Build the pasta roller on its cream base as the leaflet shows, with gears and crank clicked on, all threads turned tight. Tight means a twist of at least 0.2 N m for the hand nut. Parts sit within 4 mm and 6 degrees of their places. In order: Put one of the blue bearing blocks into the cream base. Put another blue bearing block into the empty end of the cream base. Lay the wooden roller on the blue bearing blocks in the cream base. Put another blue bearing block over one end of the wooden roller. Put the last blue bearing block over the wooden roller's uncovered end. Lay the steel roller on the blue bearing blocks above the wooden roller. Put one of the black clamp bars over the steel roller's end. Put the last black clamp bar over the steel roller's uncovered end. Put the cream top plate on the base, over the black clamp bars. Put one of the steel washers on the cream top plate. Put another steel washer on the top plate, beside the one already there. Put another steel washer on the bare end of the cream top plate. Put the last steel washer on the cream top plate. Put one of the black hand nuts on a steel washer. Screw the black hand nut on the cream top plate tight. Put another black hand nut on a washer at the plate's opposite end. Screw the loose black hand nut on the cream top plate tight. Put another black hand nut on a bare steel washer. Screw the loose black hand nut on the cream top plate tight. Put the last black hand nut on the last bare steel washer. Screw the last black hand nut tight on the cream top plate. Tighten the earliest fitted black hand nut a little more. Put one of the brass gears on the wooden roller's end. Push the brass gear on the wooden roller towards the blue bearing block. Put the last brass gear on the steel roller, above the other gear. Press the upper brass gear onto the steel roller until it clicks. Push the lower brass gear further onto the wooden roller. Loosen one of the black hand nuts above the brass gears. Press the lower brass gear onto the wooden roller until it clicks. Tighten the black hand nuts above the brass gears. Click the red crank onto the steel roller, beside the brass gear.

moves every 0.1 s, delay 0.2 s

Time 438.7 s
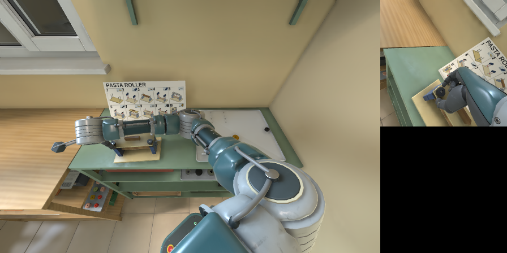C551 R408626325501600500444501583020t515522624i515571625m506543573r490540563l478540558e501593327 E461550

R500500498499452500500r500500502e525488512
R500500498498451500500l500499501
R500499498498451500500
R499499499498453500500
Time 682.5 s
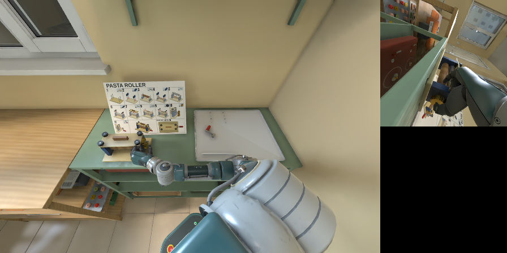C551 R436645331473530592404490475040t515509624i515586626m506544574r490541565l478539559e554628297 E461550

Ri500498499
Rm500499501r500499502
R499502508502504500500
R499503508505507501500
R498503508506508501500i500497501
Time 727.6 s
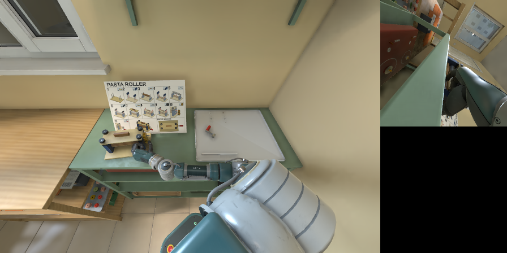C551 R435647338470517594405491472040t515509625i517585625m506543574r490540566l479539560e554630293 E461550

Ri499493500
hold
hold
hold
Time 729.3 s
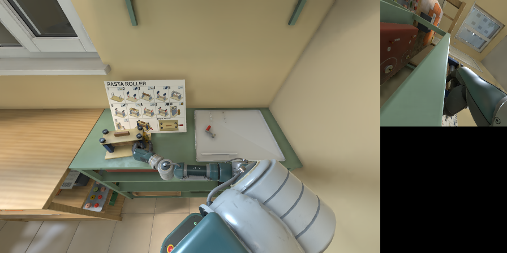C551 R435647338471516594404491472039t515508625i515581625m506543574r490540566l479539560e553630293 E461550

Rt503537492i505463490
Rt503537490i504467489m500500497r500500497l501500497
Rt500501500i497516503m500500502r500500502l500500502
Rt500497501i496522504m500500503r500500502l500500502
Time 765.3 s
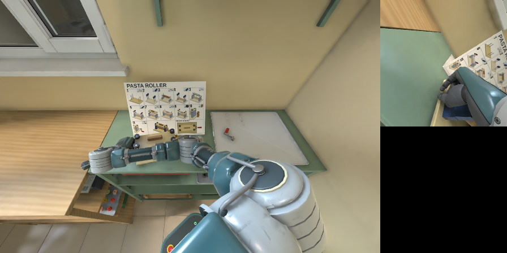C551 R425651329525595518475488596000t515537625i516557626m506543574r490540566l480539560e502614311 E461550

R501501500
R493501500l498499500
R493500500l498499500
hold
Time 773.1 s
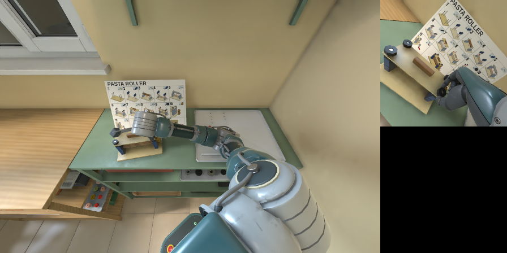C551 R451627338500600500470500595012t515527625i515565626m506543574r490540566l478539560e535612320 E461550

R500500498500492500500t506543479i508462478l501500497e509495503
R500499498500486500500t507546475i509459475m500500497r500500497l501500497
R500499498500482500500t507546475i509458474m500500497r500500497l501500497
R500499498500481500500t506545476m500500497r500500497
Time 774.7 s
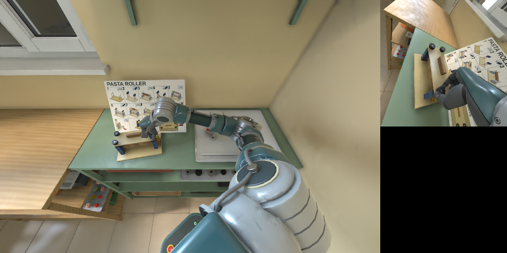C551 R451627338500600501408500540005t526534623i515563625m507545563r490541556l478541551e552601324 E461550

R499500496499462499500
R499500498499461499500t493540478i509454472l500501500
R498500500499461500500
R498500501499462500500t505541478i508455473
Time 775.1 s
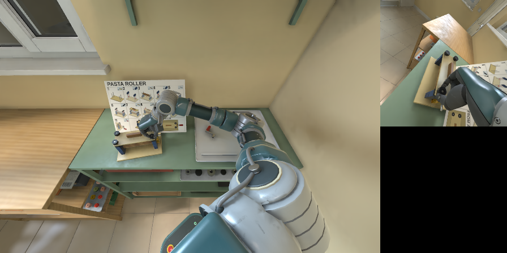C551 R451627338500600501400500495007t516533624i515564625m507545563r490543556l478541551e553598327 E461550

R498499502499462500500
R498499502500462500500t513540480i506457474
R497499502500462500500t514540480
R497499502500465500500
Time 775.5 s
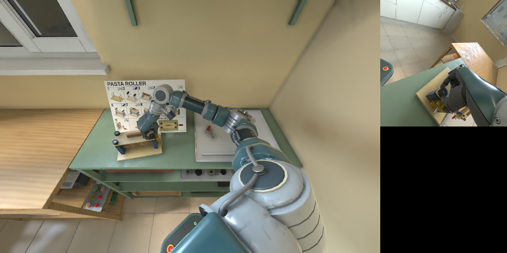C551 R451627337500600500418500443005t504533622i518562625m507545563r490543556l478542551e544597330 E461550

R497499501500478500500t514540479i506457474
R498499500
hold
R498499500t513541478i507457474
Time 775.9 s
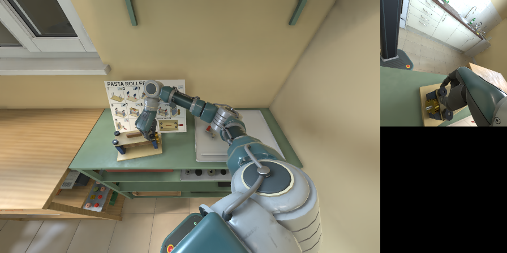C551 R451627337499600500452499412006t508533623i518563625m507545563r490543556l478542551e533595332 E461550

R500499499500500500500
hold
hold
hold
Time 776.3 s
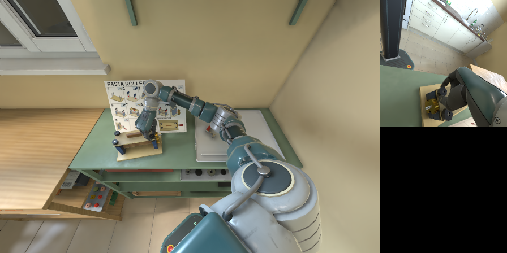C551 R451627337499600499453499412007t510532623i517563625m507545563r490543556l478542551e533595332 E461550

R500499498500500500500t512542477
hold
hold
hold
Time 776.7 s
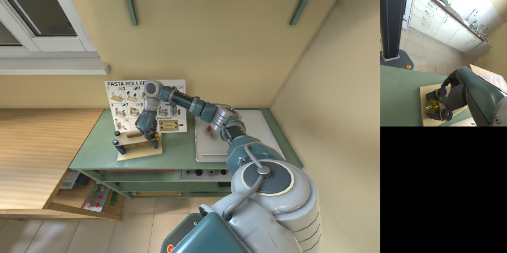C551 R452627337499600499453499412007t512532624i516564625m507545563r490543556l478542551e534595332 E461550

Rt509541479i509458476
Rt504521493i504478492
Rt499500500i501500500
Rt499499500i500501500
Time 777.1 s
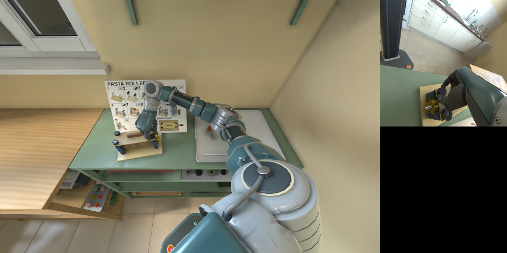C551 R452627337499600499453499412007t515532624i515564625m507545563r490543556l478542551e534595331 E461550

Rt500499500i499502500
Rt500499499i499501499
R500500499t501498499i500502499
Rt501492500i500507500m500499505r500499502l500500502
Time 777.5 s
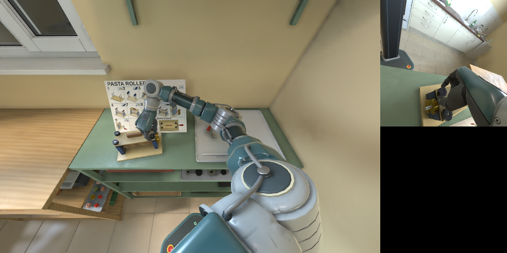C551 R452627337499600499453499412011t514529624i516566625m507545563r490543556l478542551e534595331 E461550

Rt501493501m500498507r500498506l501498505
Rt501496501i500504501m500498508r500498504l501496505
Ri499499500m500500506r500497504l501498505
R499498499501504499500m499501504r500498504l500500503
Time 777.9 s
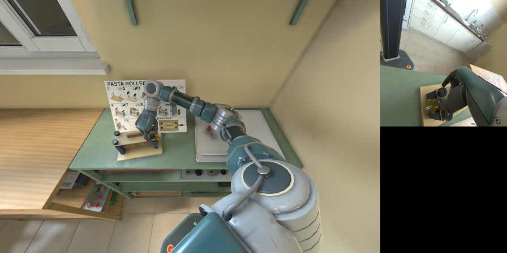C551 R452627337499600499453499412020t515523624i515572625m507544567r490542558l478542553e534595331 E461550

R498495499501510499500i500498500l500500503
R498492499501518499500m500500502
R499490499501525499500r500501502
R500489499501528500500m500500501
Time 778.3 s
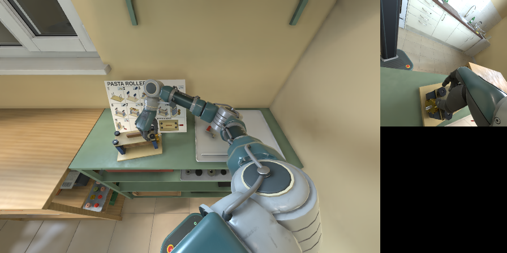C551 R452626337500600500447500415020t515522625i515572625m506543573r490539564l478539558e535595331 E461550

R500491501501529500500
R499493502501530500500
R498495504501531501500
R498497504501530501500
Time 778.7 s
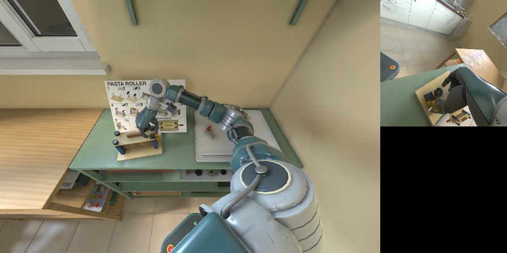C551 R451622338501600500419501442020t515522625i515571625m506543574r490540566l478539559e543595331 E461550

R498498505501530500500
R497498505501530500500
R498498506501531500500
R498498506501531501500
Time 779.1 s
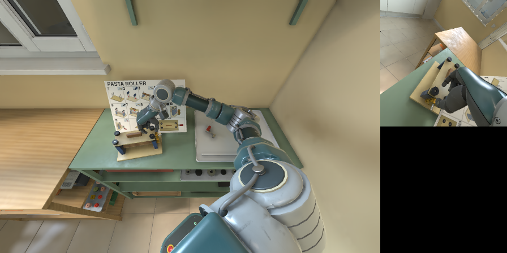C551 R450620341501600501401501483020t515522625i515571625m506543574r490540566l478539559e549595329 E461550

R498499506501530501500
R498500506501530500500
R498500506501530500500
R497500507501530500500
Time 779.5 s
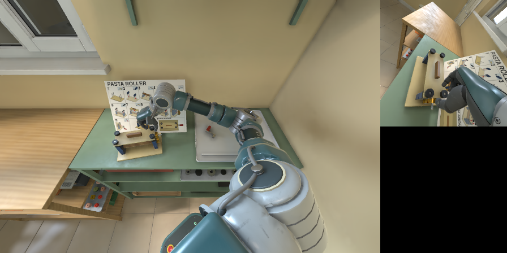C551 R450620344500600501404500528020t515522625i515571625m506543574r490540566l478539559e551596328 E461550

R497501507501531500500
R498501507501531500500
R498502507501530500500
R498506506501529500500
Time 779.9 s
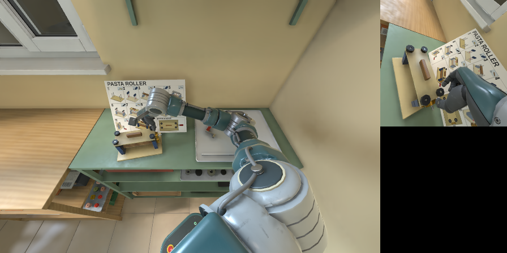C551 R449620347501600500426500567020t515522625i515571625m506543574r490540566l478539559e545599328 E461550

R498510504501528500500
R499511501501523500500
R500511499501517500500e489506497
R501508499501510500500
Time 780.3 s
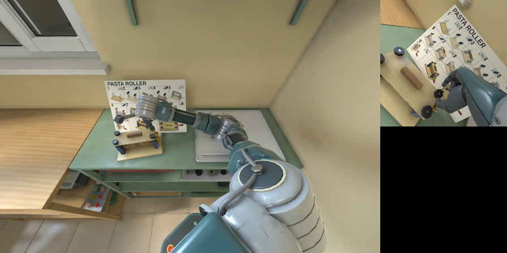C551 R448623350501600500461500592020t515522625i515571625m506543574r490540566l478539559e536604326 E461550

hold
hold
R499499498500500500500
hold
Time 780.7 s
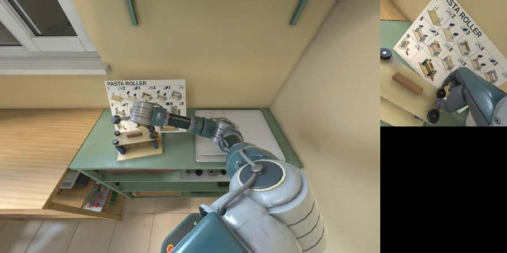C551 R449627351501600501477499597020t515522625i515571625m506543574r490540566l478539559e533606325 E461550

hold
hold
R501500498
R501501497499503501500t500503500i500498500
R501500497500514501500t500505500i500495500
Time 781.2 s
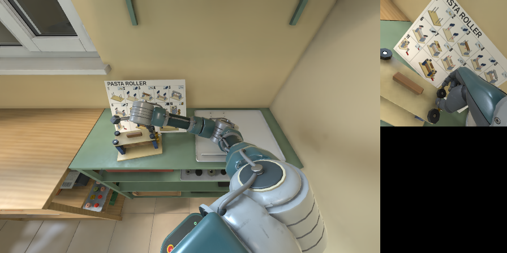C551 R448627351501600501477500597020t515522625i515571625m506543574r490540566l478539559e533606325 E461550

R500499498500523500500t500505500
R499499498501518500500t500505500i500495500
Rt500505500i500495500
R501500499500502500500t500502500i500495500
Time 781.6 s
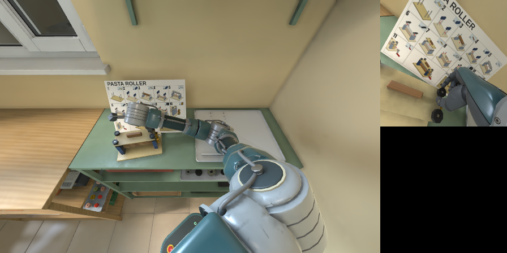C551 R448627350500600499499501600013t515527625i515567625m506543574r490540566l478539559e528608324 E461550

R501500499500500500500i500498499
R500500499500493499500t501519494i502483494m500500498r500500499l501500499
R500500498500485499500t504536485i506468485m500500497r500500497l501500497
R500500498500481500500t506545475i509459476m500500497
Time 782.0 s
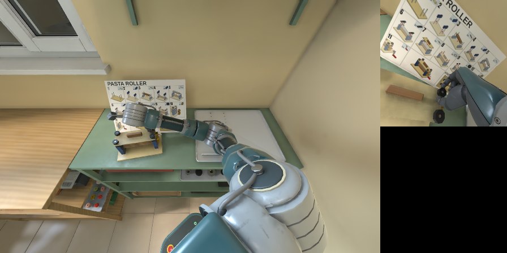C551 R449627350500600500501500600011t515528625i515564625m506543574r490540566l478539559e527608323 E461550

R500499499500481500500t505544476m500500497r500500497
R500499499500481500500i509459475m500500497r500500497l501501498
R499500499500481500500t502542477i509458475m500500497l501501498e520491504
R499500499499481500500m500500497r500500497l501501498
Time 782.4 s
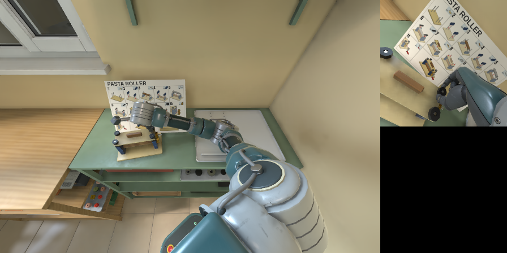C551 R449627350500600500475500597007t519532624i515563625m506544570r490540562l479539556e533607325 E461550

R499500499499481500500t499541477m500500497l500500498
R498500498499481501500t496541477m500500497r500501497l500500498
R498500498500481501500
R498500498500480500500t493540478i509457474m500500497l500501498
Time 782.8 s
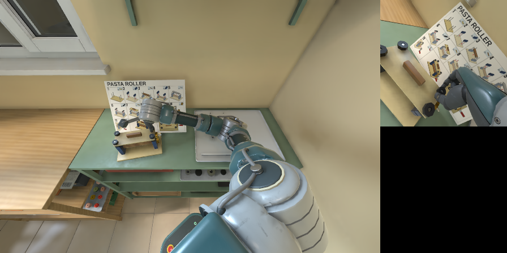C551 R449627350501600500449500586005t524533623i515563625m506544567r490540559l479540554e540603326 E461550

R498500497499479500500
R499500498499474500500t491539479m500501498r499501499
R503500502499468500500
R506500506500466499500t502532481i506469480r500501499l500501499
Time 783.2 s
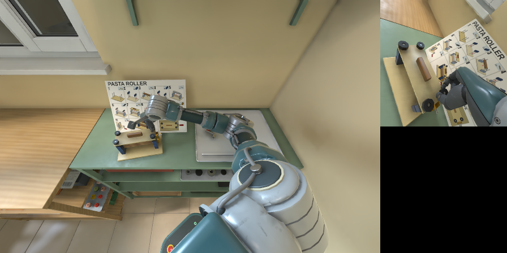C551 R448627349500600500426500567001t520536623i516561624m506544563r490541557l479541552e546601327 E461550

R506499506500465500500m500501500r500501499
R505500505500465500500t494491505i498509504m500499512r500499509l501498508
R505500505500465500500t493494505i499505504
R504500505500464499500t492495504i498507502r500499508
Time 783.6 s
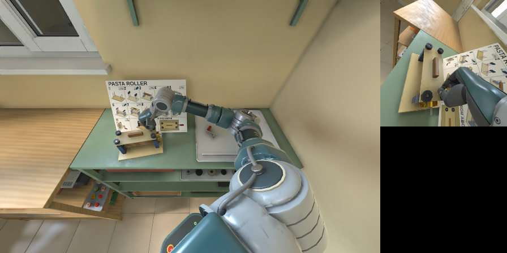C551 R448627349500600500402500522000t522547620i517554622m506545563r490542556l478542551e551596329 E461550

R504501505500464499500t492496502i500495499
R503501504499464500500t494512494i504476490m500500498r500500499l500500499
R502500504499466500500t496525484i508462479m500500497r500500497l500500497
R501500503500478500500t497529479i509459472m500500497
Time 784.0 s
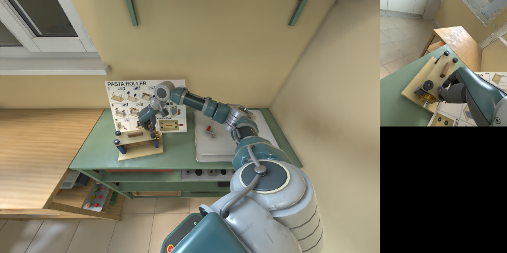C551 R448627350500600500405500470000t524552620i516559625m506544575r490540566l479539559e546594331 E461550

Rt497528480i509461473m500500497r500500497l501500497
Rt495522483i508464475m500500497r500500497
R501499498500500500500t495521484i508466476m500500497l501501498
Rt495520485m500500497r500500497l500500498
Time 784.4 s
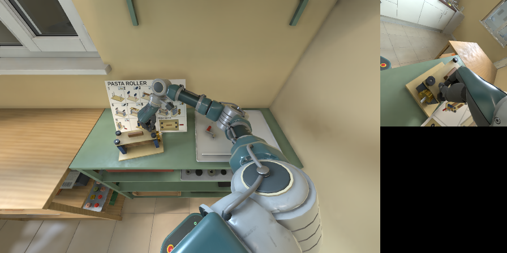C551 R448628349499600500416499446000t527560616i517552623m507544571r490540562l479539556e540594332 E461550

Ri508467477m500500497l500500498
Ri507470479m500500497r500501497l500500498
Rm500500497l500501498
Rt497518486
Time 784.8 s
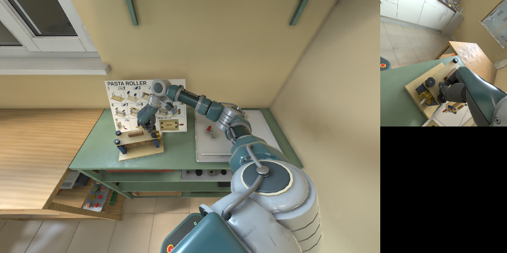C551 R448628349499600499416498446000t528561615i518547621m507544567r490540559l479539553e540594332 E461550

R502491501t497512492i505477484m500500499r500500501l500500501
R502480501t493495503i501492495m500501503r500500503
R501480501501504500500t490472510i497513502m500500505r500499504l500499504
R501490500500509499500t488463510i495525504m500500509r500499507l500499507
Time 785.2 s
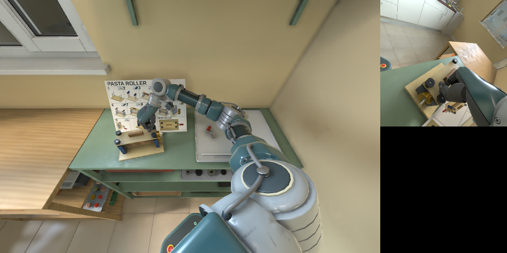C551 R448626349499600499416499446000t529561615i518546620m507544565r490541558l479540552e540593332 E461550

R501497499500515499500t489464509i495526504
R501498500501520500500m500499504r500501503
R501498500501524500500t497491500m499500501r500501502
R501498501501525500500
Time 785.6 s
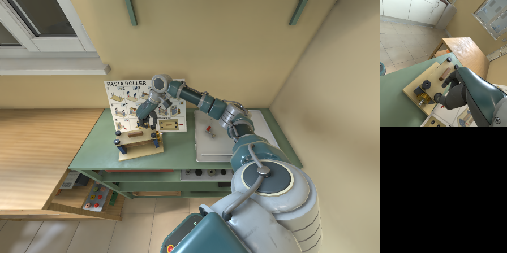C551 R448621349499600500408499460016t518526626i514570624m507544574r490540565l478539559e542592332 E461550

R501499501500526500500t499500500
R501498501500526500500t499501500
R501498501501524499500
R501498501501522499500t499501499
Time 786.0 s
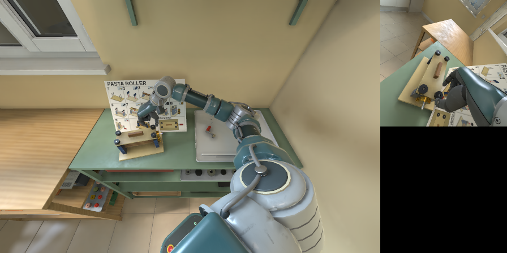C551 R449621351499600500400499497022t516521626i514573624m506544574r490541566l478539560e548592331 E461550

R501499500500518500500
R501499500500513500500
R500499499500508500500
hold
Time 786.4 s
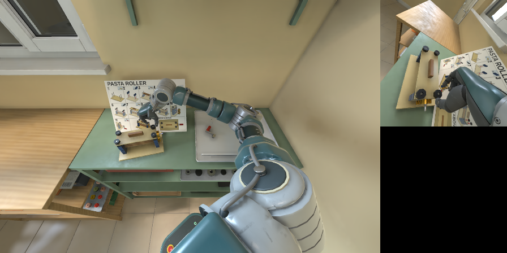C551 R449620352500600500403500526021t515523625i514573624m506544574r490541566l478539560e551592330 E461550

hold
hold
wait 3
R500500499501506500500
R500500499501513500500
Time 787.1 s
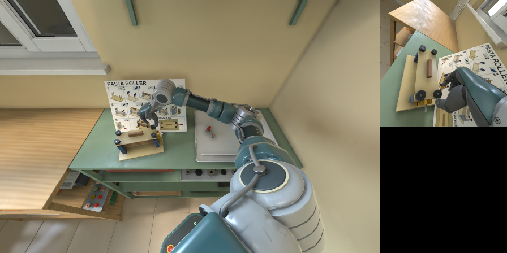C551 R449620352500600500405500530021t515522625i514573624m506544574r490541566l478539560e551592330 E461550

R501501498501520500500
R501502498501525500500
R500503499501526500500
R500505499501524500500
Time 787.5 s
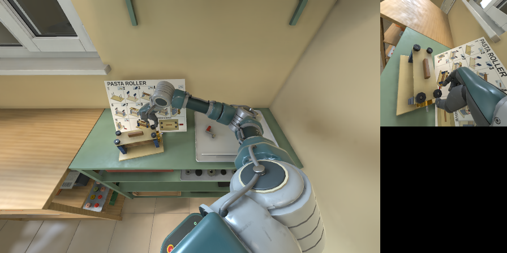C551 R449621352500600500411500546021t515522625i514573624m506544574r490541566l478539560e550593329 E461550

R500509498500517500500e494505499
R500512499500510500500
R501508499501505500500
hold
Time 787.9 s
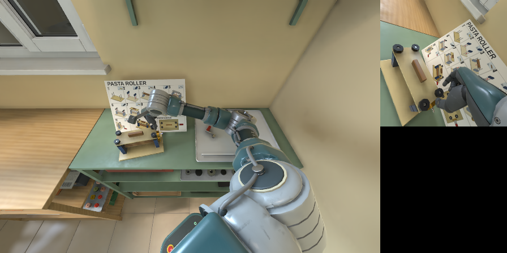C551 R450623352500600500432500573021t515522625i514573624m506544574r490541566l478539560e547597329 E461550

hold
R499499499
hold
hold
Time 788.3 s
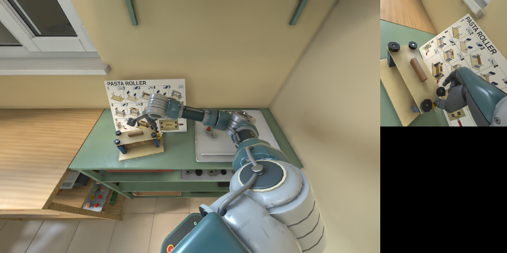C551 R450626352500600501435500576021t515522625i514573624m506544574r490541566l478539560e547598328 E461550

hold
R499500498499500500500
R498501498499499500500t500503500i499502500
R499500499500492500500t500506500i499500500
R500500499500486500500
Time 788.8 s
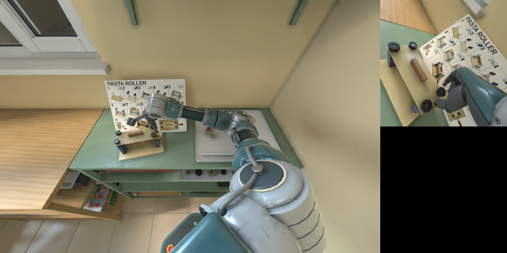C551 R450626352500600500435500576021t515522625i514573624m506544574r490541566l478539560e547598328 E461550

R500499499500489501500t499505500
Rt499505500
R499499498500500500500t499500500
R499500498500500500500t500505498i499500499r500500499
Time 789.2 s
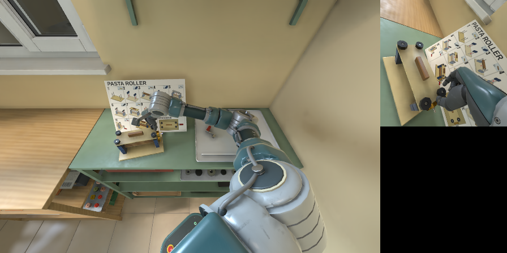C551 R449626352500600500425500566016t515528625i514574624m506544574r490541566l478539560e549596328 E461550

R500500499500493500500t502519494i501486496m500500498r500500498l501500498
R500499499500485500500t504535485i503471489m500500497r500500497l501500497
R500498500500482500500t506543477i505463482m500500497r500500497
R498498501500481500500i505468485m500500497r499500497l501500497
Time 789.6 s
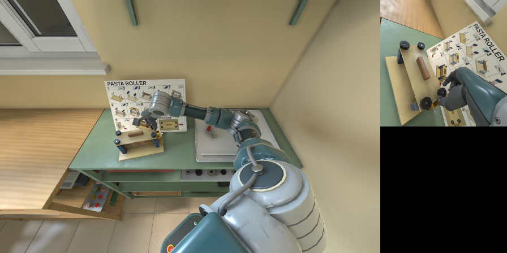C551 R449626352500600500422500563012t515530624i514571623m506544573r490541566l479539559e549596329 E461550

R498498500500481501500t504540477i505467484m500500497r499500497
R497498498499481501500i502467484m500500497r500500497l500500498
R498498498500480501500m500500497r500500497l500500498
R499498502500481501500t504540477i501471486m500500497l500500498
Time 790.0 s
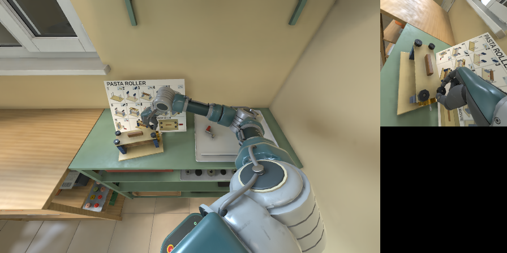C551 R449626352500600500408500540006t520534624i519566622m506544569r490540562l479539556e551594329 E461550

R499498503500481501500m500500497r500501497l500501498
R498498503500481500500
R498498502501481500500i503470486m500501498r500501498l500501499
R498498502500482501500
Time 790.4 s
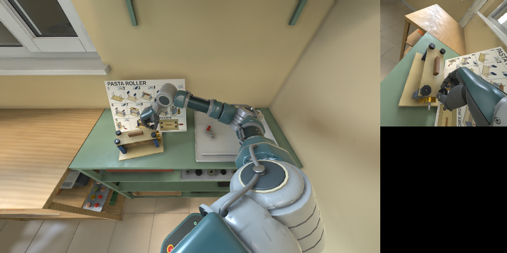C551 R449626351500600499401500512003t519535623i518562622m506544565r490541559l479539553e551592330 E461550

R499498501500489501500
Rt498539477i505470484m500501499r500501499l500501499
hold
Rt496538478i505469484l500501499
